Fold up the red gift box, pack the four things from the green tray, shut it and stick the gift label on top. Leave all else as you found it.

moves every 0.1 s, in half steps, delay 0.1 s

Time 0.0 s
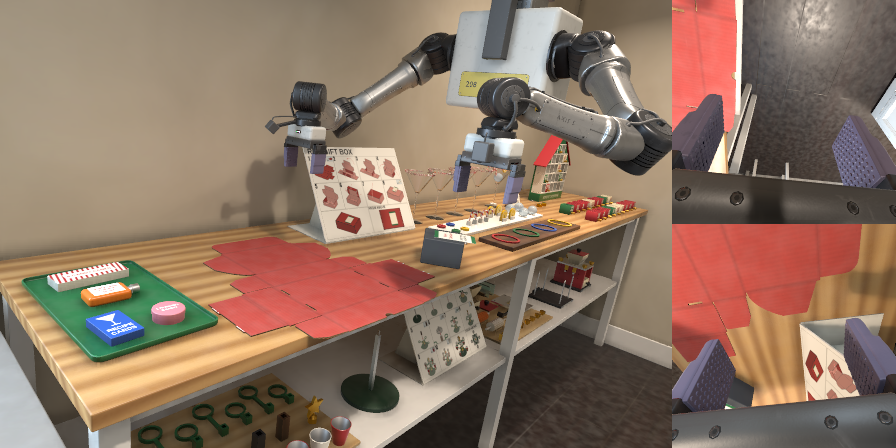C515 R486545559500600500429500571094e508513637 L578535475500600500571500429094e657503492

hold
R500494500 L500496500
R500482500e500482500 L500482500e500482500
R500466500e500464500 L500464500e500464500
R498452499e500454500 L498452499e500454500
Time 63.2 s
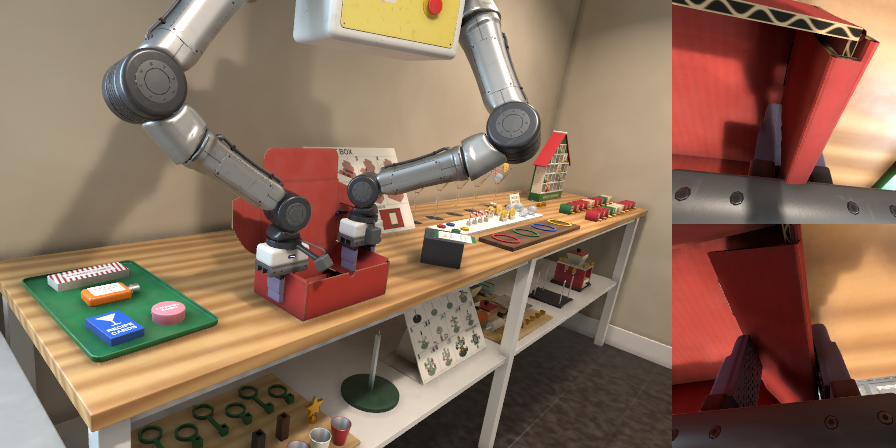C515 R525592512500600500571500570042e594505495 L485598473500600500429499430009e430502440

R505518503500500500490
R506508508500500500484
R507504506500502502490
R505502505497502503490
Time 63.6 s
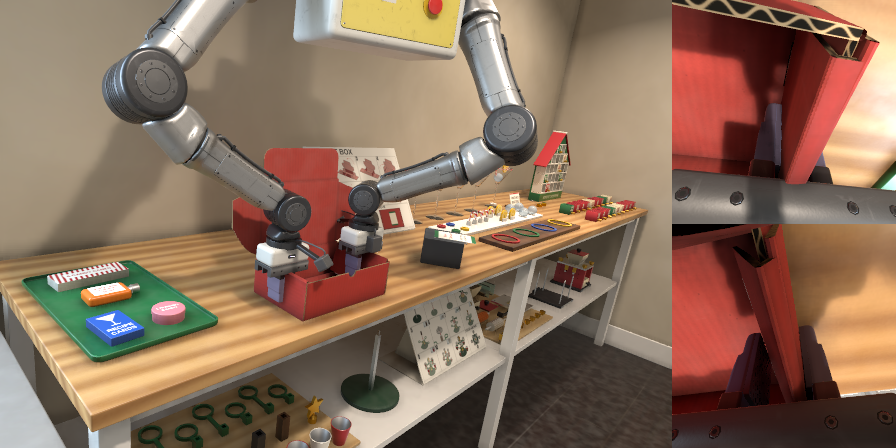C515 R526596514500600500571500571024e593507497 L485598473499600499429499430009e430502440

R508500508495502505490
R511498513494500507490
R513494515495500505500
R513494515500500500500
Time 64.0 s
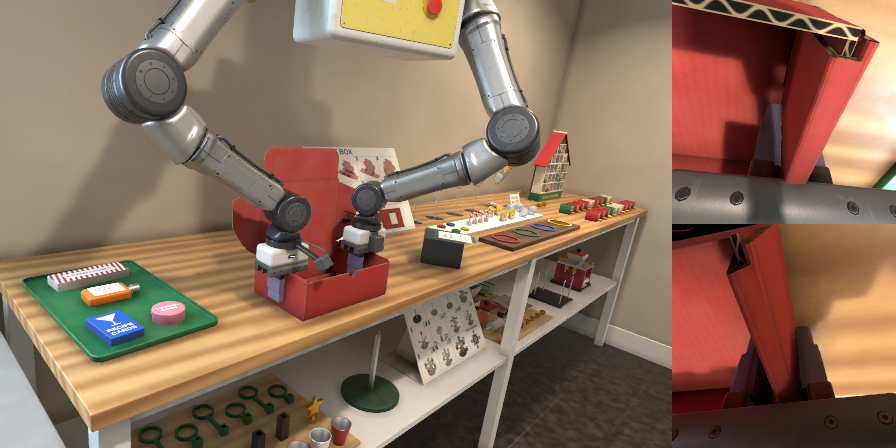C515 R527596514496600496571505570022e596507499 L485598473500600500429500430009e430502440

R510496510505502495491
R506498508508502494492
R503498505508500494493
R501498504505500495494
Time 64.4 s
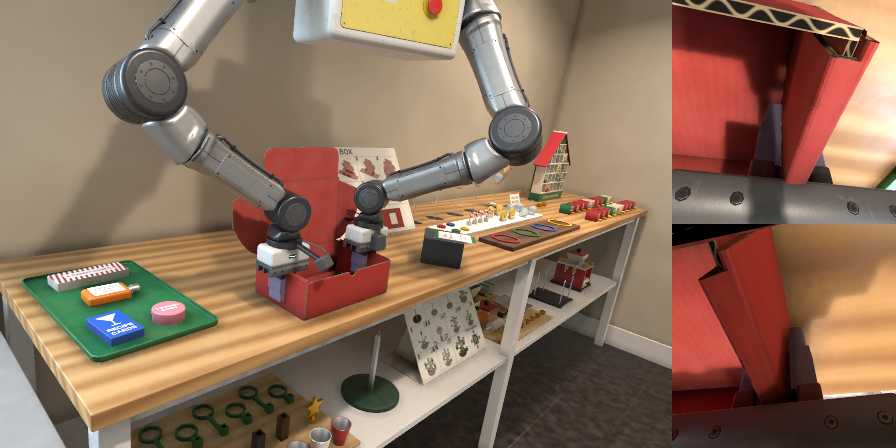C515 R528595515498600498571503570011e596507498 L485598474500600500429501430009e430502440

R500498502502500499495
R500498502500502502495
hold
hold
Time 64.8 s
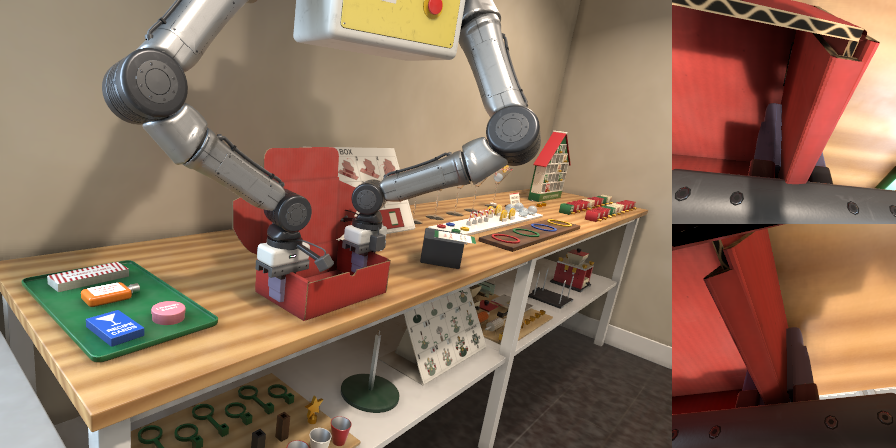C515 R528596515501600500571499570009e595506498 L485598474500600500429500430009e430502440

hold
hold
hold
hold
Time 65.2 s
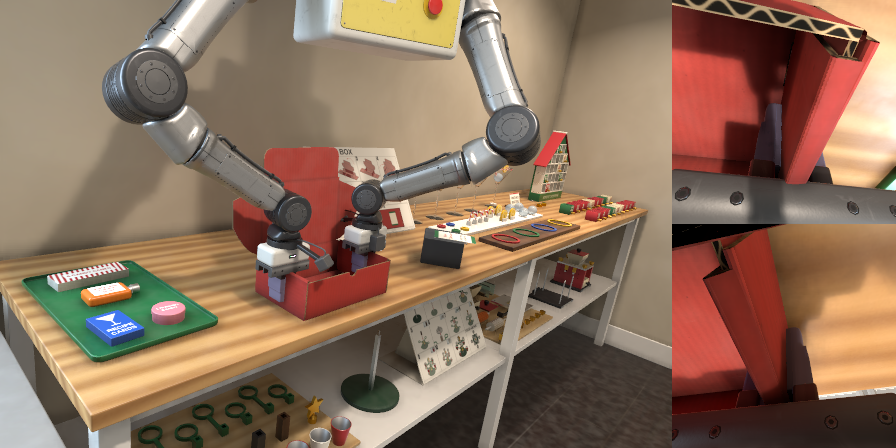C515 R528595515501600501571499570008e595506497 L485598474500600500429501430009e430502440

R500500502499502504509
R498510501497502503500
R498520501
R498526501500502502509
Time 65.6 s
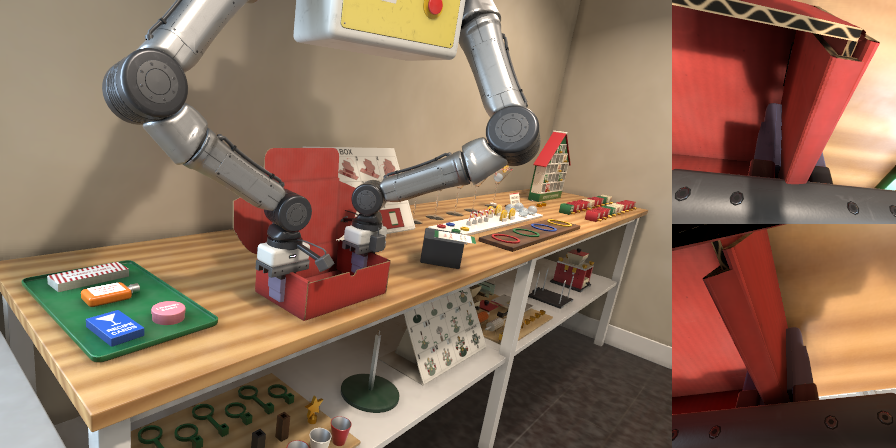C515 R528596515500600500571500570009e595507498 L485598474500600500429500429009e430502440

R500530502
R500530502500502502509
R501528502
hold
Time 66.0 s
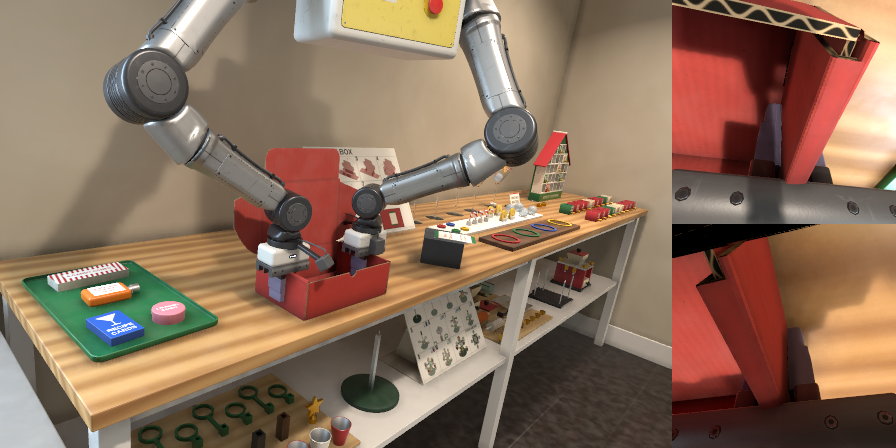C515 R528598516500600500571500570010e594507499 L485598474500600500429500429009e430502440

hold
hold
hold
L498500501500500500500
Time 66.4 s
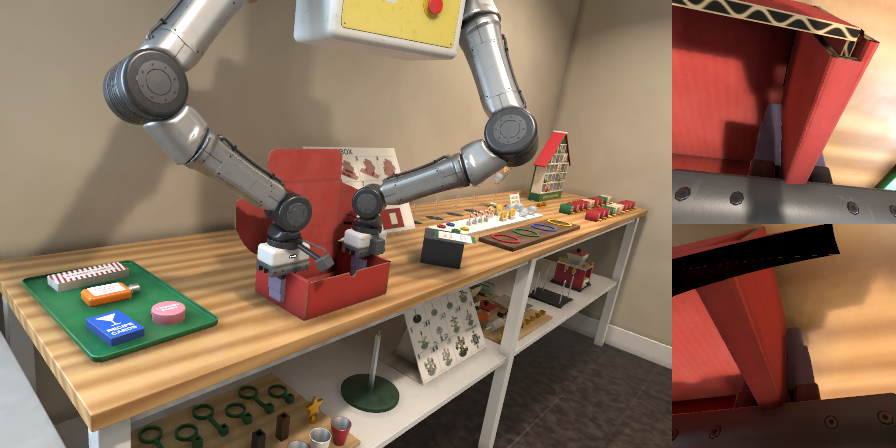C515 R528598516500600500571500570010e594507499 L485598474500600500429500429009e430502440

hold
hold
hold
R501526502500500502516 L498500500500500500517
hold
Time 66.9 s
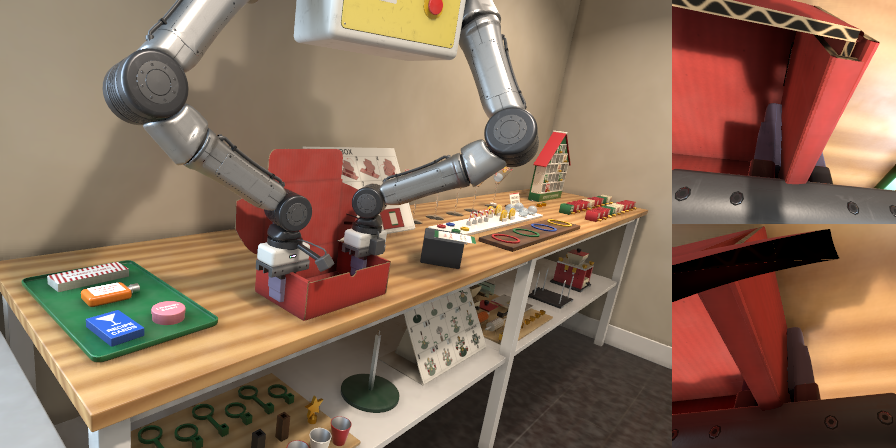C515 R528598516500600500571501570010e594507499 L485598474500600500429500430009e430502440

hold
hold
hold
hold
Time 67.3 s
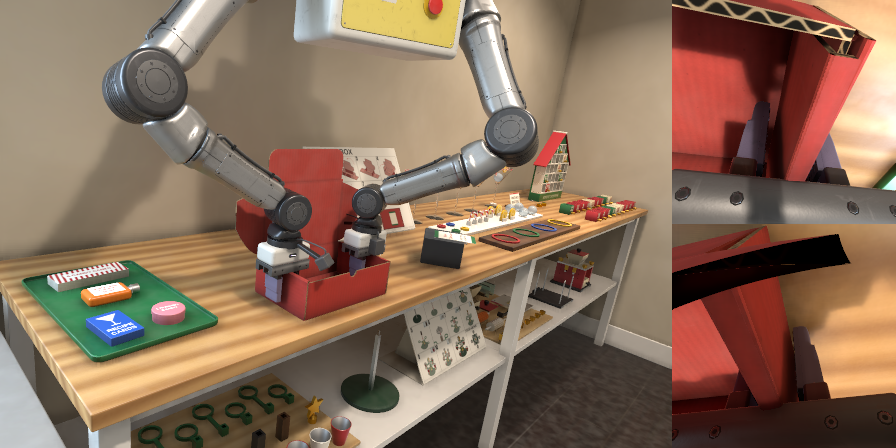C515 R528598515499600499571501570023e594507499 L485597474500600500429500430026e430502439

hold
R503510505 L500494500
R505486505 L498482500500500502500
R503450503 L498450500
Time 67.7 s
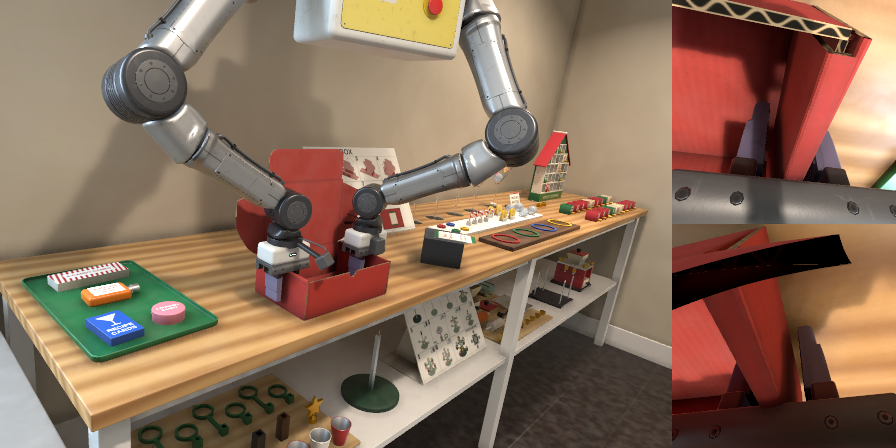C515 R528597516499600499571501570026e595507499 L485597474500600500429500429026e430502439

R502414499500500500504 L500416500
R506406501500494500500 L489410485498506500500e459456480
R515420514500482498500 L470432469500516500500e445450487
R525440526500466498500 L448460449500526500500e434444491
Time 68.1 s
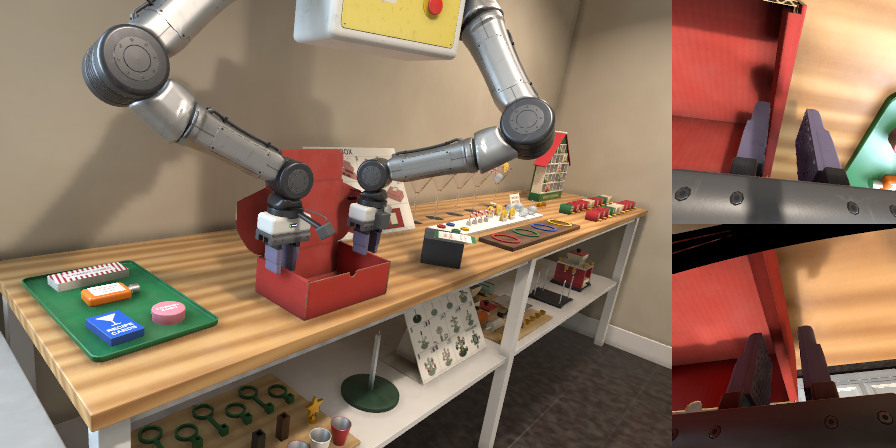C515 R529580517499600499569501572027e600502495 L483580472499600499427499432026e424495435

R534460532500452500500 L432482431500536500500e429438496
R539472538500446500500 L420496430500540500500
R540474540500444500500 L416500437500540500540
R538474540500444500500 L412502453500540500540
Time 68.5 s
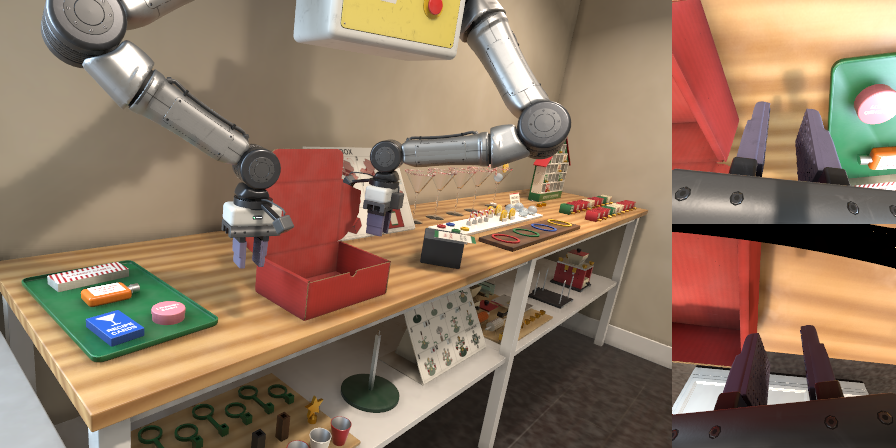C515 R536572524499600499540501592030e611502503 L468576458499600500412499453026e410482435

R534474539500444500500 L408502471500540500540
R525476541500444500500 L401504494500540500540
R517478541502444500500 L397506509500540500540
R507476543502444500500 L394508523500540500536
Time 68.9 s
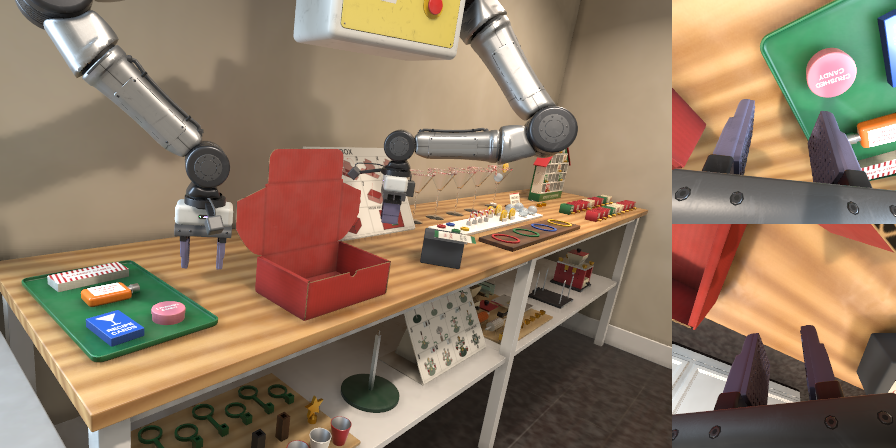C515 R543566532499600499499501600030e622503519 L448577454499600500402499482052e397470439

R494476542500444498500 L393508529500540500500
R480478543500444500500 L392508531500540500500
R471478545500444500500 L392508531500540500500
R465478545500446500500 L394508531500540500500
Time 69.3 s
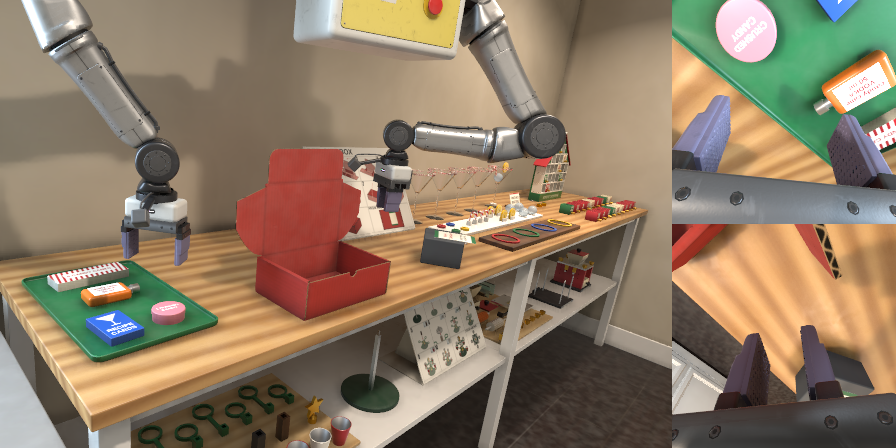C515 R541561541500600500458500591030e623507535 L425578460500600500401500512084e388462445

R463480545500446500500 L392508531500540500500
R470486532500458500500 L390508532500542502500
L394508531500542500500
R498500500 L395508529500540500500
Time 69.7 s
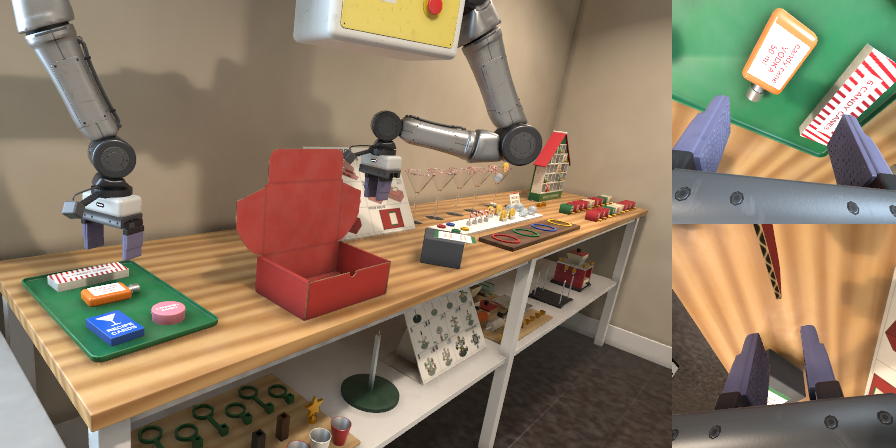C515 R534557549500600500430500572030e616513549 L402580467500600500409499541084e383456450

L397508528500538500500
R500500502500500500500 L420506525500530500500
L462502512500516500500
hold
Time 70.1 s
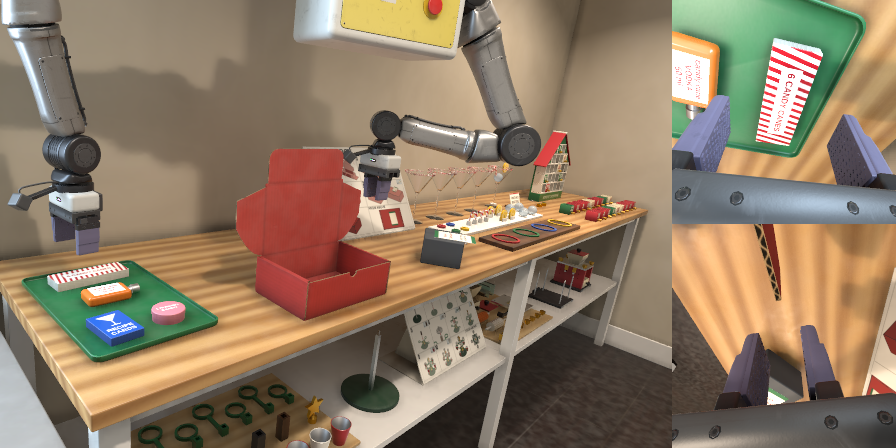C515 R534557549500600500430500571030e616513550 L383581473500600501421500561084e380455455

L502502499
hold
L506516508500500500484
L516540518500502502500
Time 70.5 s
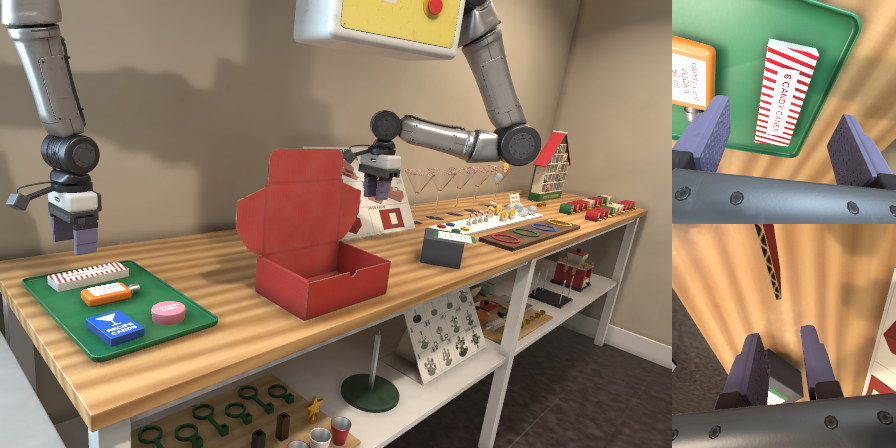C515 R534557549500600500430500571030e616513550 L383582473500600501422500562084e380455456

L524558528
L523560526498502500500e510560529
L513554515
L504546509
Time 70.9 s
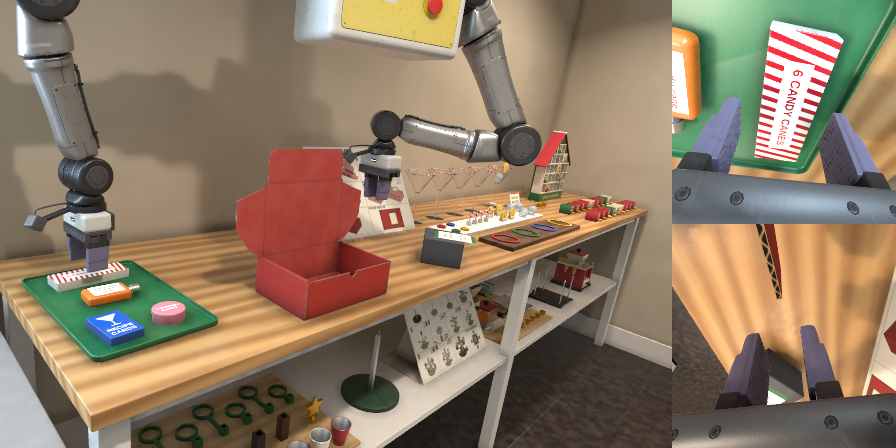C515 R534557549500600500430500571030e616513550 L387593477500600500423500564068e382466460

L502536500500500500479
L500522500
L498510500
hold
